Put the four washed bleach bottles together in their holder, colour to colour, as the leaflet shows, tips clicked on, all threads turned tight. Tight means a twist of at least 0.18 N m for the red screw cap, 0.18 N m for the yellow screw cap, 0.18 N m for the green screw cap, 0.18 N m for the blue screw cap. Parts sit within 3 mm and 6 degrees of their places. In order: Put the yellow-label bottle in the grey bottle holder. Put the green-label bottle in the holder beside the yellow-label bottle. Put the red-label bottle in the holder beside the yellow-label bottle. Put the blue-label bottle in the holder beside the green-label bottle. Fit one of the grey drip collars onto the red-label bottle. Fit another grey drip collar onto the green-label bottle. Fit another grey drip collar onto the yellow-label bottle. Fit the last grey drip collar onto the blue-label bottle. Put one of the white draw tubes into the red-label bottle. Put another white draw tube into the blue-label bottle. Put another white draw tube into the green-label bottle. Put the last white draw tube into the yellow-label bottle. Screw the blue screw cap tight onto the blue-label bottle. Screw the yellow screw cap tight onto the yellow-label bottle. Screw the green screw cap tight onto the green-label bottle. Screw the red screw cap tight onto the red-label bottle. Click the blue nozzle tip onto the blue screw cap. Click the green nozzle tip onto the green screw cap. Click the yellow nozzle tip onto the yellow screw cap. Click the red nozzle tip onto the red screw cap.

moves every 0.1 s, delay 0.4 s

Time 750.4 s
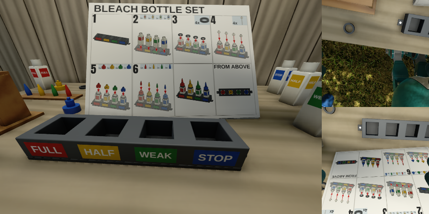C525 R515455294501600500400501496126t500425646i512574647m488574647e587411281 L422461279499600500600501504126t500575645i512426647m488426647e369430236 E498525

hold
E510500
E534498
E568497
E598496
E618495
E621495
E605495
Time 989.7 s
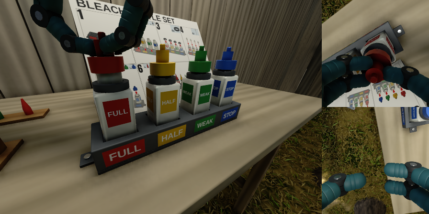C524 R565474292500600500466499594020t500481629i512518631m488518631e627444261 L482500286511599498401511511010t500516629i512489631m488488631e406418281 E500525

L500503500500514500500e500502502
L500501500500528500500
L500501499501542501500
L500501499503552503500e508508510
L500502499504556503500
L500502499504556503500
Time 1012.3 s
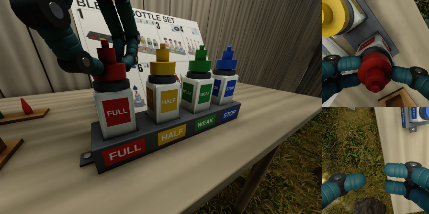C524 R565473292500600500466499594020t500481629i512518631m488518631e627444261 L482505287500600500481500402031t500525629i512477630m488477631e409441295 E500525

hold
hold
hold
hold
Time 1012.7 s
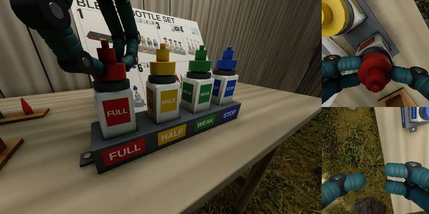C524 R565473292500600500466499594020t500481629i512518631m488518631e627444261 L482505287500600500481500402031t500525629i512477630m488476631e409441295 E500525

hold
hold
hold
L501501499
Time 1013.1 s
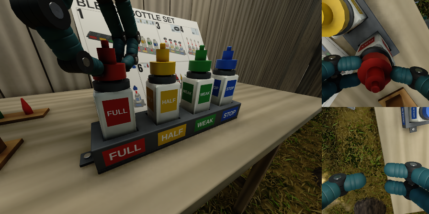C524 R565473292500600500466499594020t500481629i512518631m488518631e627444261 L482505287500600500481500402031t500525629i512477630m488476631e409441295 E500525

hold
hold
hold
hold
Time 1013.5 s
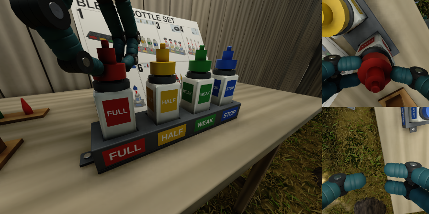C524 R565473292500600500466499594020t500481629i512518631m488518631e627444261 L482505287500600500481500402031t500525629i512477630m488476631e409441295 E500525

hold
hold
hold
hold
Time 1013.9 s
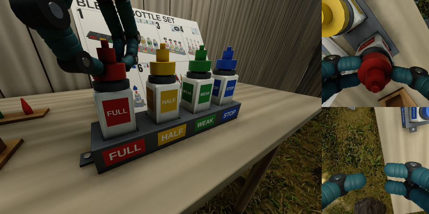C524 R565473292500600500466499594020t500481629i512518631m488518631e627444261 L482505287500600500481500402031t500525629i512477630m488476631e409441295 E500525

hold
hold
hold
hold
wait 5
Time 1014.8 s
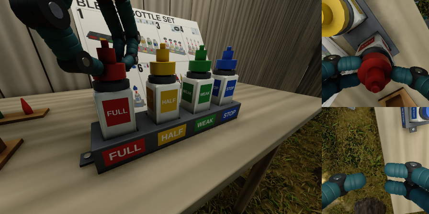C524 R565473292500600500466499594020t500481629i512518631m488518631e627444261 L482505287500600500481500402031t500525629i512477630m488476631e409441295 E500525

hold
Lt500480489i500517492
Lt500490496i500509497m500509496
Lt500501500i500501500m500500501e501496499
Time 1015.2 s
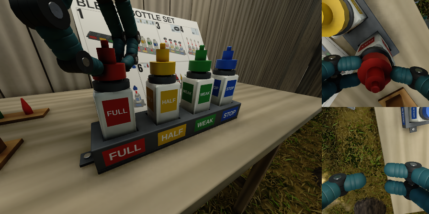C524 R565473292500600500466499594020t500481629i512518631m488518631e627444261 L482505287500600500481500402031t500525629i512477630m488476631e409441295 E500525

L501501499500500500500t500502500i500498500m500498500
L501500499t500503500i500497500m500497500
L500494500t500504500i500496500m500496500
L499487500t500505500i500495500m500494500
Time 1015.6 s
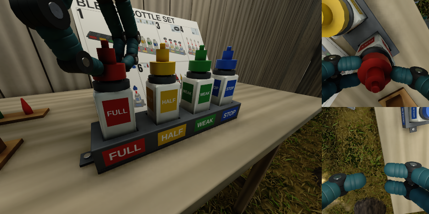C524 R565473292500600500466500594020t500481629i512518631m488518631e627444261 L482505287500600500481500402032t500525629i512477631m488476631e409440294 E500525

L493477502500497499500m500496500
L485471505500495500500t500493500i500505500m500506499
L468479508500493500500i500505500m500506499
L453494511500491500500i500505500e455501471
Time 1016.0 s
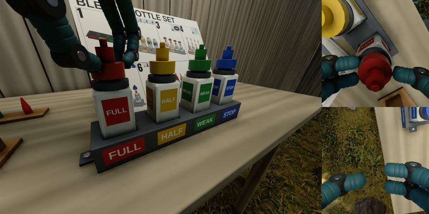C524 R565473292500600500466499594020t500481629i512518631m488518631e627444261 L482503287500600500481500402040t500530629i512473631m488472631e409439294 E500525

L445504511499490500500i500505500m500505500e451504464
L445508509500490500500
L445511505500490500500t500499500
L445511503500490501500t500503500i500501500m500501500
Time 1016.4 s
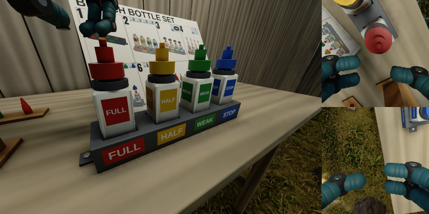C524 R565473292500600500466499594020t500481629i512518631m488518631e627444261 L469495290500600500492500400031t500524629i512476631m488476630e395436285 E500525

L445512502500489501500t500497498i500505498m500505498
L445513502500489501500t500498500i500501500m500501500
L445513502500489500500t500494498i500504498m500504498
L445513503500489500500t500499501i500498501m500499501
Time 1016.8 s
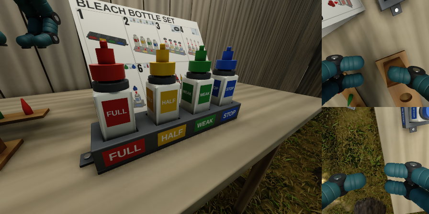C524 R565474292500600500466499594020t500481629i512518631m488518631e627444261 L446499292500600500507500400027t500523629i512479631m488479631e376440266 E500525

L445513503500489501500
L445513504500489501500m500498501
L446512504501489501500
L446513504501489501500t500501500
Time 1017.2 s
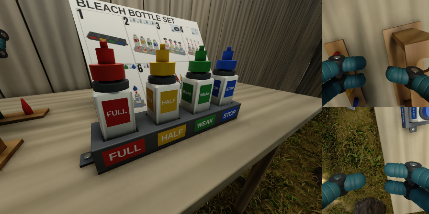C524 R565474292500600501466499594020t500481629i512518631m488518631e627444261 L422505293501600500523499403020t500519628i512482630m488482629e366442245 E500525

L447513503500490501500
L450513503500490501500e498502484
L460510502500492501500e499502490
L473506502501495500500
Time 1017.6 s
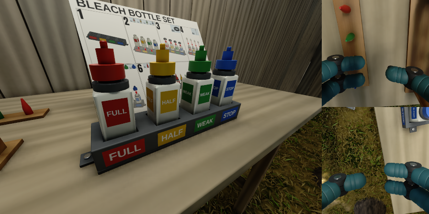C524 R565474292500600501466499594020t500481629i512518631m488518631e627444261 L398510294500600500539500408023t500521629i512480631m488480631e364441230 E500525

L486504500
L496501501
hold
hold
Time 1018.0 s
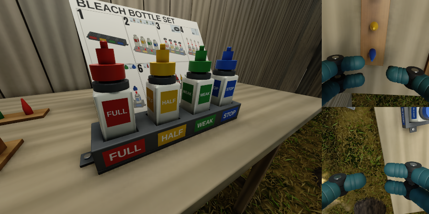C524 R565474292500600500466500594020t500481629i512518631m488518631e627444261 L381514295500600500550500413024t500521629i512480631m488480631e363441225 E500525

hold
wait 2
L501499500
hold
L501500500
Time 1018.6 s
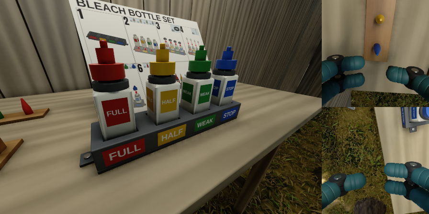C524 R565474292500600501466499594020t500481629i512518631m488518631e627444261 L380515295500600500550500413024t500521629i512480631m488480631e363441225 E500525

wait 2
L501508499
L502516498499499500500
L502522498t500497499i500502499m500502499
L502525498t500498500i500502500m500502500
